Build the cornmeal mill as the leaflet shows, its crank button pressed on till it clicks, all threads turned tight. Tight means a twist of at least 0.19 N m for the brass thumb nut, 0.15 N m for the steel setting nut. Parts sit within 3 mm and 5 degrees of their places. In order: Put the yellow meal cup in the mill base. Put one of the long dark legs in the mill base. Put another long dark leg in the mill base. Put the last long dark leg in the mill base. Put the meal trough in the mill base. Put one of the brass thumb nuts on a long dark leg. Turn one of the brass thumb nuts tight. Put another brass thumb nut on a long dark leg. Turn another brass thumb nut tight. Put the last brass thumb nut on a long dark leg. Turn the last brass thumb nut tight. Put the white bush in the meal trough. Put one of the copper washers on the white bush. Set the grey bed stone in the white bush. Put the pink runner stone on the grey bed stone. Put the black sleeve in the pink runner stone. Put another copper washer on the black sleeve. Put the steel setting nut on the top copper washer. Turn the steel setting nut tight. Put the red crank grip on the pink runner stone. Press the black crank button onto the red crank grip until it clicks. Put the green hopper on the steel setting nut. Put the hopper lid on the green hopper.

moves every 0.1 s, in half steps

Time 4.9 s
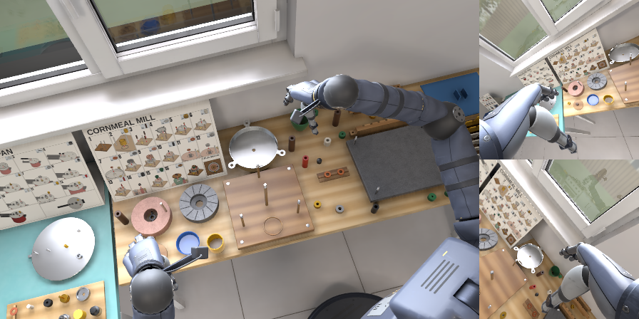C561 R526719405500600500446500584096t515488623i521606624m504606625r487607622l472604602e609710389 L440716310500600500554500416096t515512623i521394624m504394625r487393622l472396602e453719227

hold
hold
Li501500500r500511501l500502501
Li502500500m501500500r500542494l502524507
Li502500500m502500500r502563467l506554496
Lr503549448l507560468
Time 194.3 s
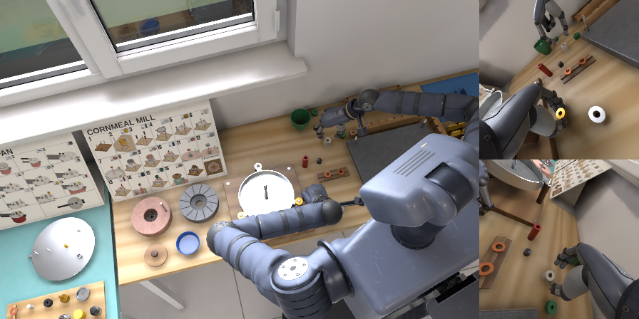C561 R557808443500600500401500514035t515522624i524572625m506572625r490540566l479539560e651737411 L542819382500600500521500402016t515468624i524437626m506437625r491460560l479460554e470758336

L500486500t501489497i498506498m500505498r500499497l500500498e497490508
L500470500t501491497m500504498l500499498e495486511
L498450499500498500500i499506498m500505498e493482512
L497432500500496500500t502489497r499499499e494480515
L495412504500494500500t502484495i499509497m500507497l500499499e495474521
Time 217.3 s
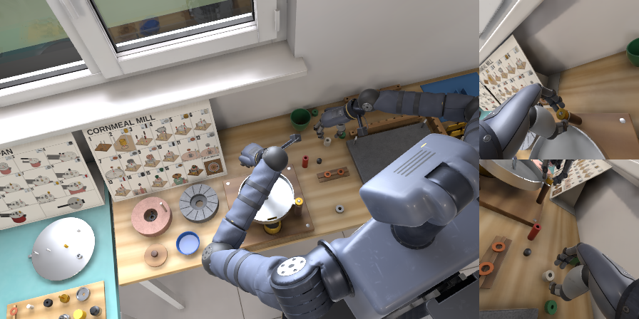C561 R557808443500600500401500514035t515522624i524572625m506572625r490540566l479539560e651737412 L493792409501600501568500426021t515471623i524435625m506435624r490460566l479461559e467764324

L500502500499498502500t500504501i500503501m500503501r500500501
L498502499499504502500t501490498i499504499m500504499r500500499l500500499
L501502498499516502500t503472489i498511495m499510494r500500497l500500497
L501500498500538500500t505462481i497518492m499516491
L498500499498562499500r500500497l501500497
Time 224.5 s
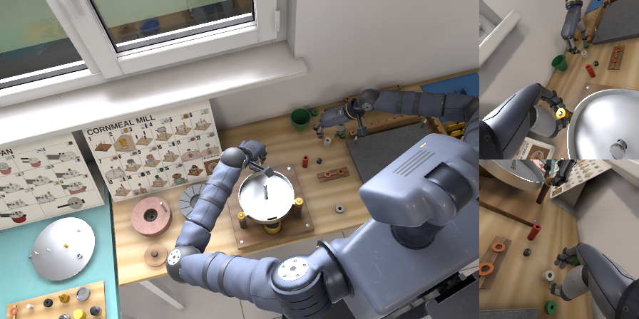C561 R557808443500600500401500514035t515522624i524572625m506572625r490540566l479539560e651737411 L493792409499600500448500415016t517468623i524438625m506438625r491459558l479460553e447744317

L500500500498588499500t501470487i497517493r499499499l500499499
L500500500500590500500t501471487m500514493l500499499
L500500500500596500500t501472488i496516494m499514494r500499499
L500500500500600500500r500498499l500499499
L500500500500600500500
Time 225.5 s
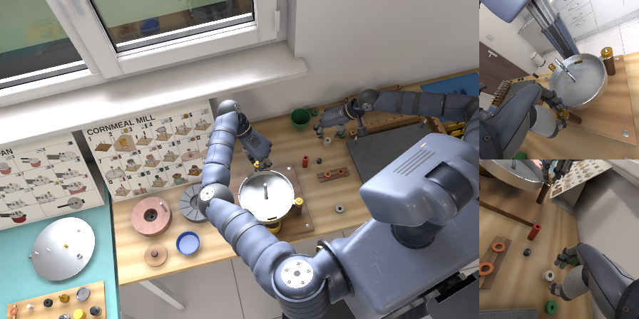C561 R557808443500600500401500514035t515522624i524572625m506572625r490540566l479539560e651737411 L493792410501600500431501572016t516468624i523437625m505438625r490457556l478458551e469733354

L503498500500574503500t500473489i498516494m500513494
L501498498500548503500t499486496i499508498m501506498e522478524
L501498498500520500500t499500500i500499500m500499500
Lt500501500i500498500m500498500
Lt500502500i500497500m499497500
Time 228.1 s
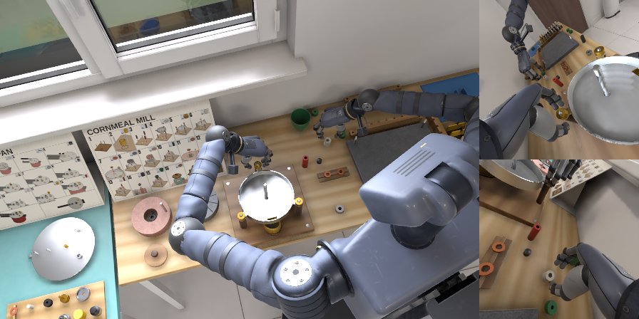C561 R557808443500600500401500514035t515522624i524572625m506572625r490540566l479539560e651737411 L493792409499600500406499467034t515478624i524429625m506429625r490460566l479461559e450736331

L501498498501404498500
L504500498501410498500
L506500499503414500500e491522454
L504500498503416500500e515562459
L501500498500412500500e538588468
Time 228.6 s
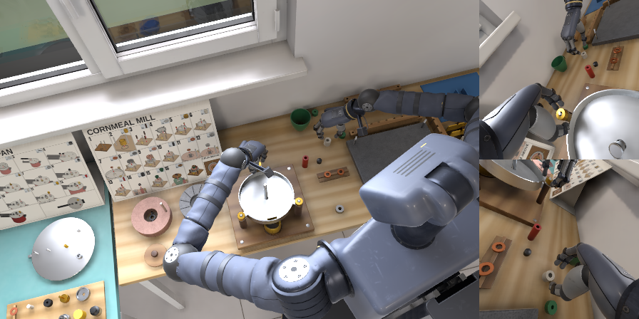C561 R557808443500600500401500514035t515522624i524572625m506572625r490540566l479539560e651737411 L493792409500600500462500408034t515478624i524429625m506429625r490460566l479461559e446742316

L500500500500406500500
L500500500500400500500
L502500501499398502500
L503500502499400502500t500497500i500503500m500503500
L502500501500414503500t500489500i500511500m500511500
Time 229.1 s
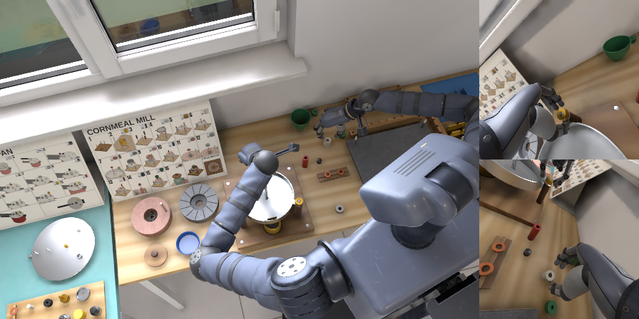C561 R557808443500600500401500514035t515522624i524572625m506572625r490540566l479539560e651737411 L493792409501600501550500413031t515476624i524431625m506431625r490460566l479461559e459758320

L501502498499432502500t500495500i500504500m500503500
L501502498499462502500t501485497i499507498m500507498r500500498l500500499
Lt503473489i498513495m500512494r500500497l500500497
L500500500498502503500t505462481i497520492m499519491r500500497
L500500500497508500500r500500497l501499497
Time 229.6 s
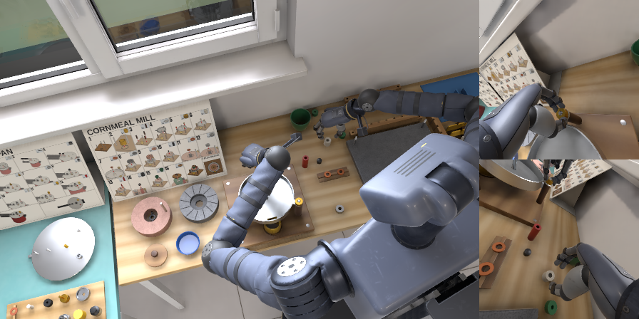C561 R557808443500600500401500514035t515522624i524572625m506572625r490540566l479539560e651737411 L494792409500600500568501426016t516467623i523436625m505437624r490460563l479461556e466762325

L497500500500526500500t504464482i497521492m499519491r500500497
L497500500500550500500r500500497l501499498
L497500498500574500500r500500497l500500498
L498500499498592499500
L498500499500598500500t503464482m502516493r500499497l500500498
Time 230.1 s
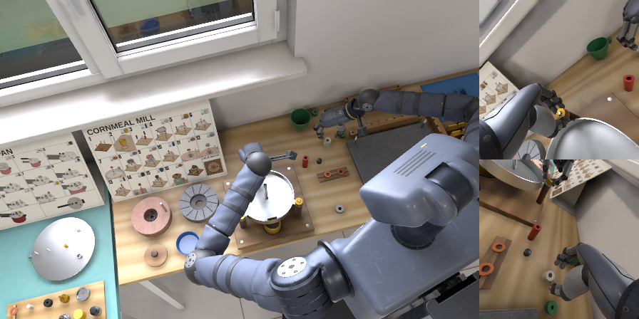C561 R557808443500600500401500514035t515522624i524572625m506572625r490540566l479539560e651737411 L493792409500600499513500401015t517467623i523437625m503439624r490460559l479460553e456756317

L498500499500600500500
L498500499500596500500t502465483m502515493l500499498e460444498
L499500502500592497500t501467483i498520492r499499499
L500500500500588497500t501468485i498519493l500499499
L500500500501588498500i497518493m501515493r499499499
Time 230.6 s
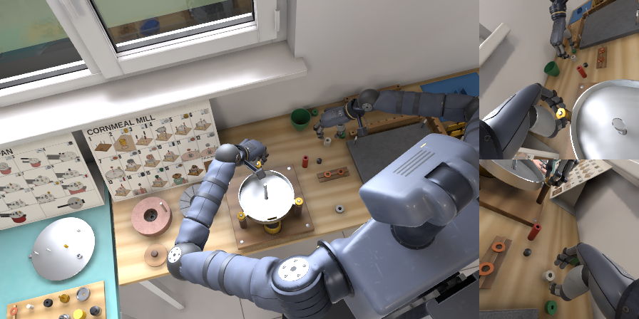C561 R557808443500600500401500514035t515522624i524572625m506572625r490540566l479539560e651737411 L493792409499600500432500426015t515467623i525437625m505437625r490458557l478459551e448744318

L500500500500590500500t502470486i496517494m500515493r500498499
L500500500498594499500t502471487i497516494m500514493
L500500500498598499500
L502500501500602500500t503472488i497516494
L502500501500602500500e548470590
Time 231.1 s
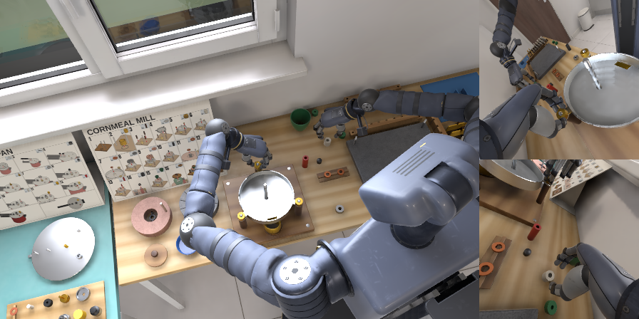C561 R557808443500600500401500514035t515522624i524572625m506572625r490540566l479539560e651737412 L493792409501600500400501509016t514468623i525437625m506437624r490457556l478459551e456741336

L503500500500600500500
L503500500500600503500e560464581
L501500498500602503500t502470486
L500500497499596502500e557462561
L500498497499580502500t498467485i497518493
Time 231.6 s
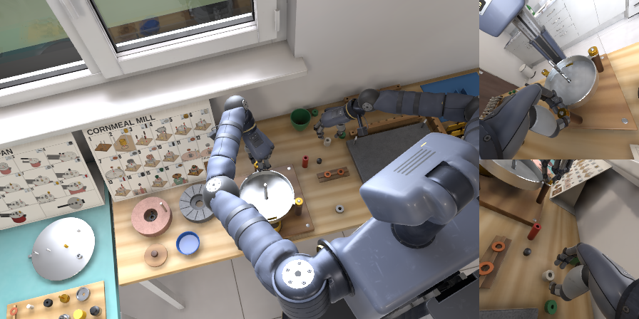C561 R558808443500600500401500514035t515522624i524572625m506572625r490540566l479539560e651737411 L494792410501600500445501584015t523468623i524436625m505440624r490457556l478459551e471731356

L497498498499556502500t496480493i498512497m500507497
L495498496499530502500t495497500i500503500m501500500
L494498495500510503500t496502500i500500499m501497500
Lt497503500i500499499m501495500
Lt498503500i500496500m500496500
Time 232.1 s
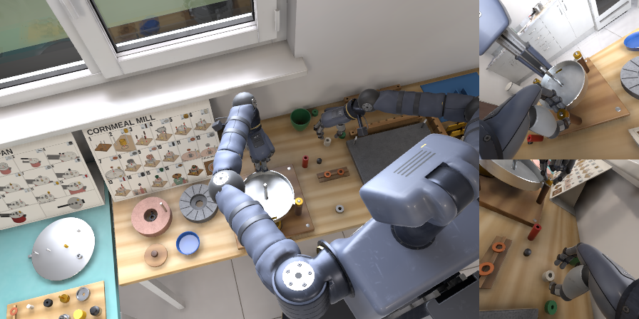C561 R557808443500600500401500514035t515522624i524572625m506572625r490540566l479539560e651737411 L493792409500600500462501593021t521471624i524435625m506436624r490457556l478459551e475729360

Lt498506500i500494500m500494500r500501501l500501501
Lt497506500m500492500r500501502l501503503
Lt496505500i500497500m500494501r500502506l501502505
Lm500498501r500501504
Lr500501506
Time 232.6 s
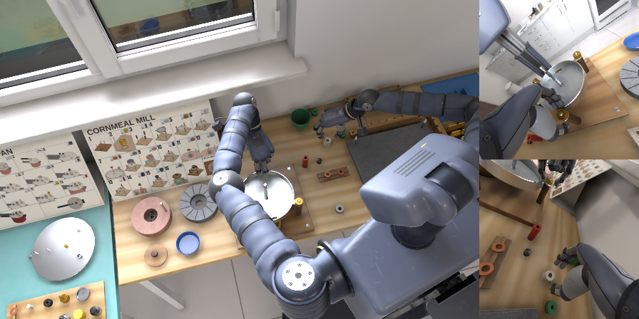C561 R557808443500600500401500514035t515522624i524572625m506572625r490540566l479539560e651737411 L493792410500600500462500592034t516478624i524429625m506428625r490459561l479461556e475729360

Lt498500500r500501505l500500502
Lr500501503
Lr500500502l500500502
hold
Ll500500502
L501500498500490500500
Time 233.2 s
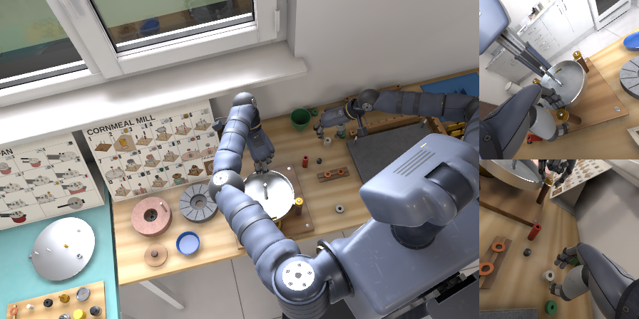C561 R557808443500600500401500514035t515522624i524572625m506572625r490540566l479539560e651737412 L493792410500600500461500592034t515478624i524429625m506429625r490460566l478461559e475729360

L501500498500468500500e481500489
L498500499500446500500
L496500499501424498500
L498502499501410498500
L498500499500406500500e436520431
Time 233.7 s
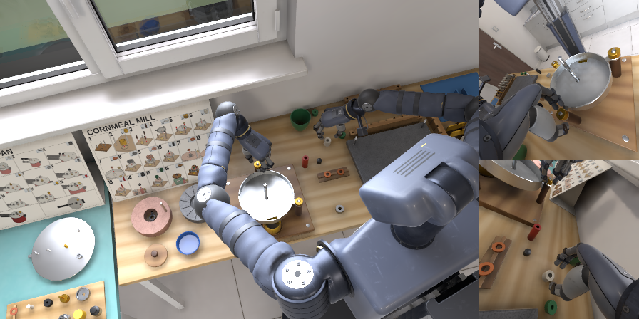C561 R557808443500600500401500514035t515522624i524572625m506572625r490540566l479539560e651737411 L493792410500600500414500550034t515478624i524429625m506429625r490460566l478461559e465733351

L500498497500410500500
L500498497501426498500
L501500498501448498500
L500500500501474498500
L500500500501492498500
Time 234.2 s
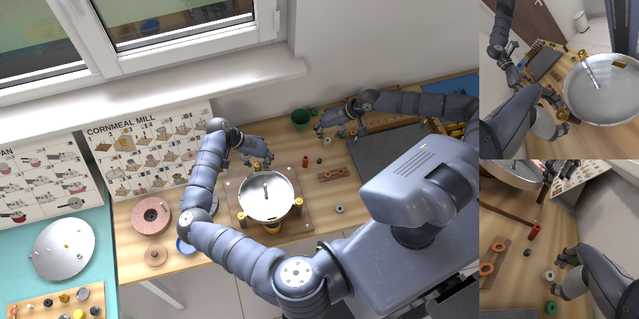C561 R557808443500600500401500514035t515522624i524572625m506572625r490540566l479539560e651737411 L493792409500600500400500503034t515478624i524429625m506429625r490460566l478461559e454737338

hold
L500500500t500496500i500504500m500505500
hold
Li500504500m500505500
Lt500497500i500504500m500505500
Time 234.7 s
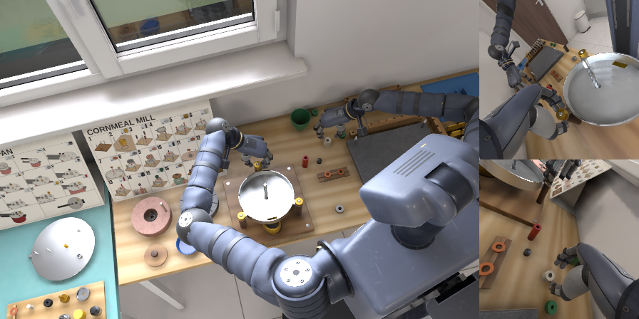C561 R557808443500600500401500514035t515522624i524572625m506572625r490540566l479539560e651737411 L493792409501600500400501503025t515474624i524433625m506434625r490460566l478461559e454737337

Lt500497500i500504500m500505500
Lt500497500i500505500m501500500
Lt500497500i500505500
Lt500496500i499500500
Lt501490497i499505498m499508497r500500499
Lt503475491i498513495m499515494r500500497l501499498
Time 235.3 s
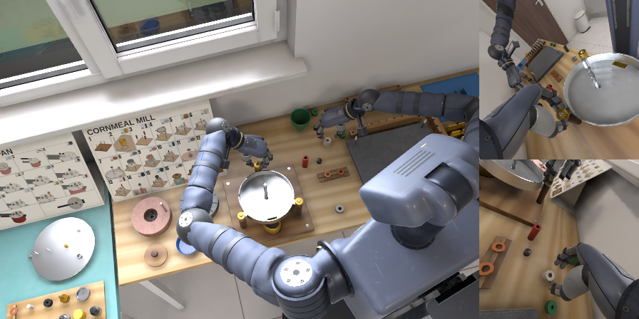C561 R557808443500600500401500514035t515522624i524572625m506572625r490540566l479539560e651737411 L493792409501600500400501503019t515470624i524437625m507436625r490460566l478461559e454737337

Lt504466484i497519492m499519491
Lt503473489i497515495m499515494r500500497l501499497
L500498500500504500500t503474490r500500497
L500500500500516500500r500500497l500500498
L500500500502530501500t503474489r500500497l500500498
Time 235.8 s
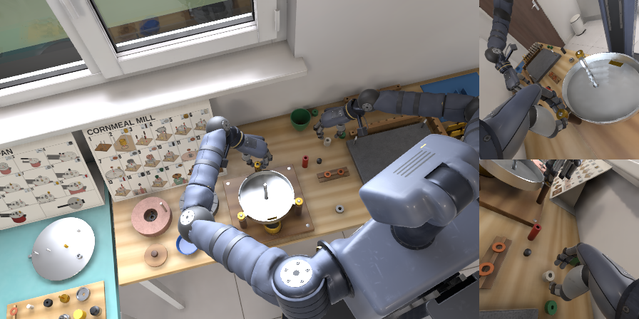C561 R557808443500600500401500514035t515522624i524572625m506572625r490540566l479539560e651737412 L493792409501600500401501511016t516469624i523438625m505438625r490460561l479460555e455737339

L500500500500542503500
L498500499499550502500t501470487i498517494m500515493r500499497l500499498e530482544
L498500499500552500500t500467484i498520492m500516492l500499498
L497500498500552500500t498463481i497522490m500517491r500499498l500499498
L497500498499552502500r499499498l500499498
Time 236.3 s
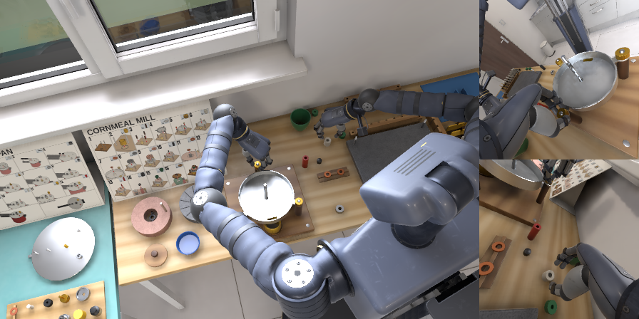C561 R558808443500600500401500514035t515522624i524572625m506572625r490540566l479539560e651737411 L493792410501600501416500554013t523466623i522436625m503440624r490459557l478459552e463733349

L497500498499552502500t494465482
L497498498499552502500t492467483i498525490r500499499
L497498498499550502500t489468483r500499499
L495498496500542503500t486469484i500527489
L495498496500530503500t485469483i501528488
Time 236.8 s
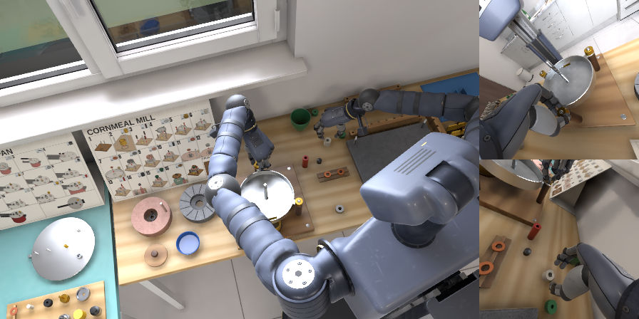C561 R558808443500600500401500514035t515522624i524572625m506572625r490540566l479539560e651737411 L493792410501600501446500584011t526464622i518434626m503444624r490457556l478458551e472731357

hold
Lt484468483m503511493
Li491519492m503513492
Li489515494m502515491
L494498491498504503500
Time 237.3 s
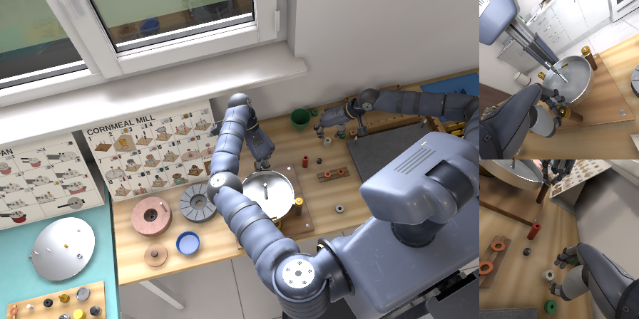C561 R558808443500600500401500514035t515522624i524572625m506572625r490540566l479539560e651737411 L494793410502600500450501586000t504451616i528437625m504444623r490457556l478458551e473730358

L491498491499510504500t503477489i490524490m500514492
L492498501500518503500t515483492i493522491m501518491
L491500506500526503500
L491500509502528501500t514483492i493519493m500519491e511486513
L491502506502524501500t514483491i495522491m499520490e508486513
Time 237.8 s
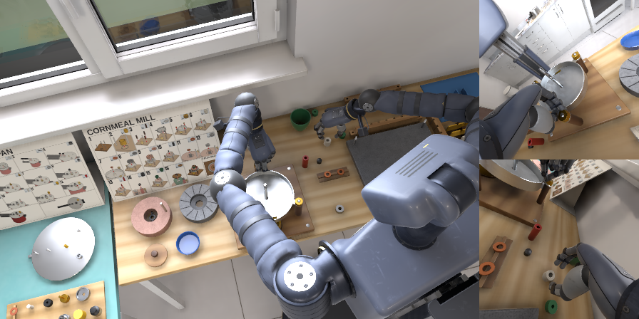C561 R558808443500600500401500514035t515522624i524572625m506572625r490540566l479539560e651737411 L494792409501600499469501595000t505447615i520440626m506443625r490457556l478458551e475729360

L491502506502516501500t514482490i497524490m499521489e506486512
Lt514481490i500525489
L490504510m498521488
Lt513480489m498522488
L490504510502500501500
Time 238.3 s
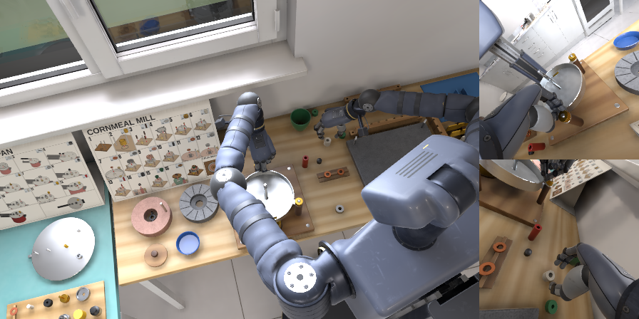C561 R558807443500600500401500514035t515522624i524572625m506572625r490540566l479539560e651737411 L494792408501600499474501596000t505446616i523442626m506443626r490457556l478458551e476727361

Li496525489
Lt514480488m499523487
Lt513482490i496523490m499521488r500500501
Lt510497499i497511495m500510494r500502502l500501501
Lt507519506i499495499m500494498r500502506l501501504
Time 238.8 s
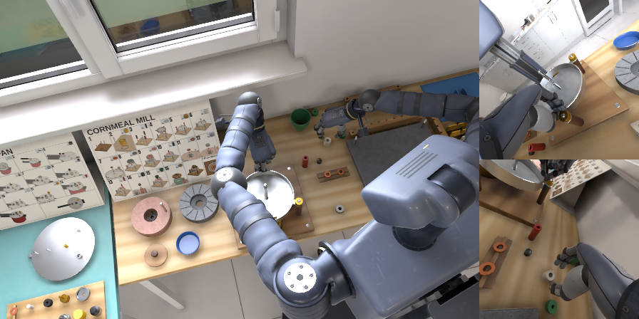C561 R558807443500600501401500514035t515522624i524572625m506572625r490540566l479539560e651737411 L494792409501600499474501597000t506447616i524441626m507442626r490459557l478459552e476727361

Lt507531507i501488499m500486499r500501509l501502505
Lt508535508i501487499r500501507l500501503
Lt510537508i499489500r500500504l500500502
Lt511526503i499496500l500500502
Lt503503501i499500500r500500501
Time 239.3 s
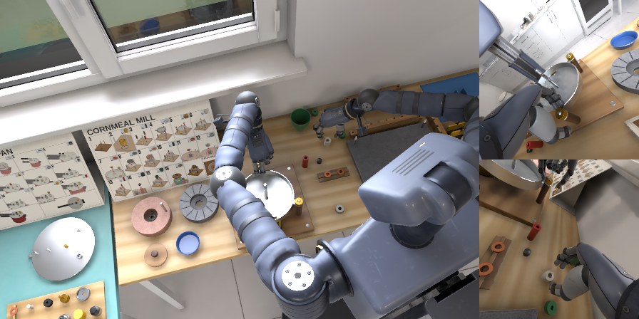C561 R557808443500600500401500514035t515522624i524572625m506572625r490540566l479539560e651737412 L492792410501600500474501596046t518488625i524427625m507428625r490460566l478460557e476727361

L504498498502490501500t499493500l500500502
L501500498502468501500t497490500i500501500
L498500499500444500500l500500501
L497502498500422500500
L497500498500410500500l501501501e440516449
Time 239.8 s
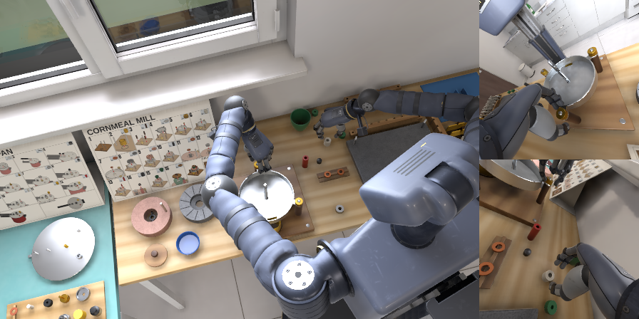C561 R557808443500600500401500514035t515522624i524572625m506572625r490540566l479539560e651737412 L493793410499600500432500573035t515478625i524428625m507428625r490460566l478460559e471730357

L500500497501406498500
L501498498501404498500
L500500497501404498500e434516420
L500498497501410498500
L501498498501426498500
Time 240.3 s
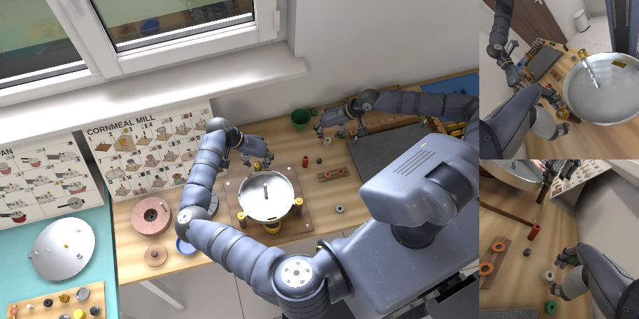C561 R557808443500600500401500514035t515522624i524572625m506572625r490540566l479539560e651737411 L493792409500600500400500496035t515478625i524428625m507428625r490460566l479461560e454734338

L503500500501448498500
L503500500501474498500
hold
L500500500
Lt500494499i500504500m499504500
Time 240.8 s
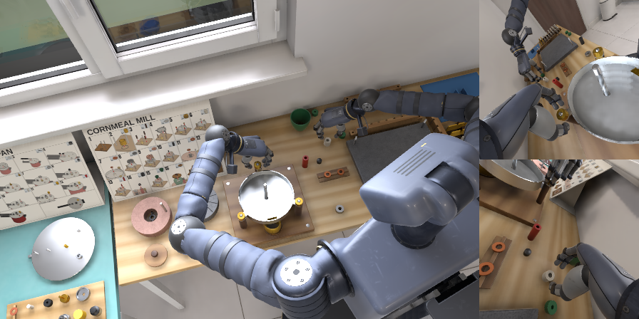C561 R557808443500600500401500514035t515522624i524572625m506572625r490540566l479539560e651737411 L493792409501600500402501479035t515478625i524428625m507429625r490460566l479461560e450735332

Lt500494499
Lt500495500i500504500m500504500
Lt500497500i500504500m500504500
Lt500497500i500504500m500504500
Lt500497500i500504500m500504500
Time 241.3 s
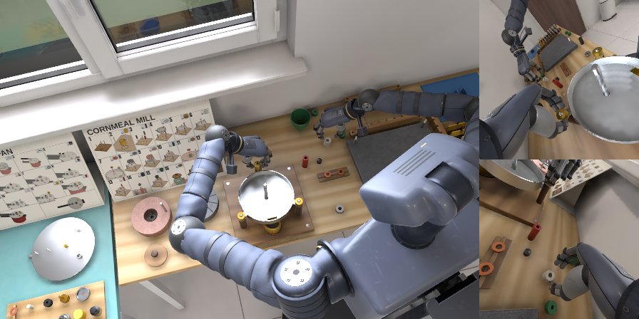C561 R557808443500600500401500514035t515522624i524572625m506572625r490540566l479539560e651737411 L493792409501600500402501479021t515471624i524435625m506435625r490460566l479461560e450735332

Lt500497500i500504500m500504500
Lt500501500i499500500m501500500
Lt501488496i499505498m500506497r500500499l500500499
Lt503472489i498513495m499513494r500500497l500500497
Lt505460480i497520492m498519490
Lt504463482i497518493m499518491r500500497l501500497
L500498500500504500500t503471488i497515495m500515494r500500497
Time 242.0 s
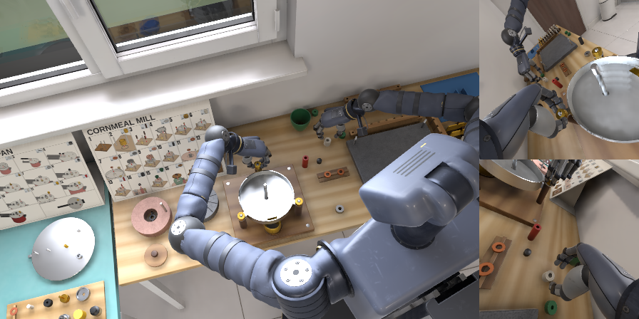C561 R557808443500600500401500514035t515522624i524572625m506572625r490540566l479539560e651737411 L493792409501600500402501479015t516467623i524438625m504437624r490460563l479461556e450735332

L502498501500516500500t502474489i498514495m501513494r500500497l501499498
L502498501500530500500r500500497l500500498
L500498500500542500500t501472488m501514494r500500497l500500498
L500500500500548500500t501468485i497516494m500516493l500500498
L500500500499550502500t500464483i496518493m500518492r500499498l500499498e529486546
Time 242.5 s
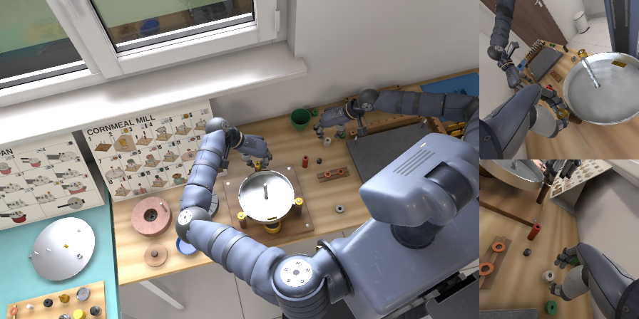C561 R557808443500600500401500514035t515522624i524572625m506572625r490540566l479539560e651737411 L493792409501600500400501509015t518468623i525438625m505438624r491460559l479460553e455735339

L498500499499552502500t500463481i496520492m500517491
L498500499500552500500l500499499
L498500496500552500500t496464481i497522491r499499499l500499499
L498498496500552503500
L496498495500550503500t490465482m501514492r500499499
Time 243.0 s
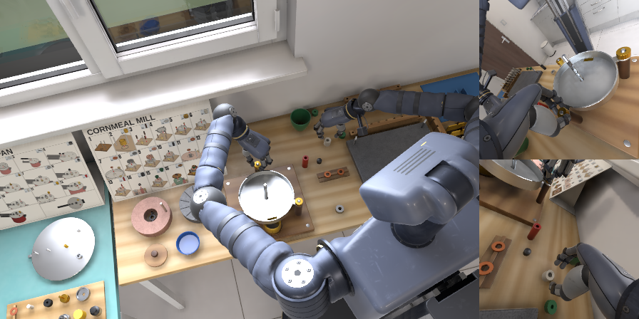C561 R558808443500600500401500514035t515522624i524572625m506572625r490540566l479539560e651737411 L493792410501600501416501554012t526465622i525436625m505441624r490459557l478459551e464732350

L496498495499542502500
L495498494498530503500t486467482m501513493r500498499
L493498493498516503500t484467482i495523490m500512493
hold
hold
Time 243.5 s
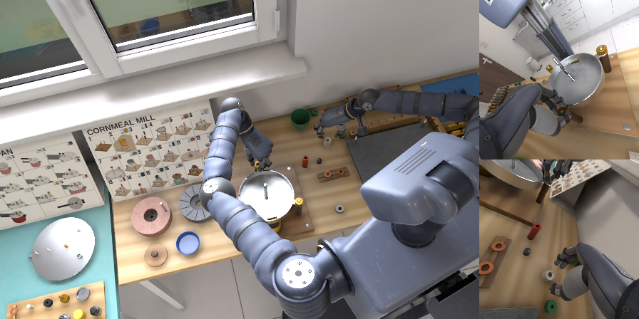C561 R558808443500600500401500514035t515522624i524572625m506572625r490540566l479539560e651737411 L494792410501600500430501571009t529464622i526436625m504443623r490457556l478459551e469731355

hold
L495498494500508503500t483468483i494522491
L495498494500518503500
L494498495498526503500
L494498495498530503500
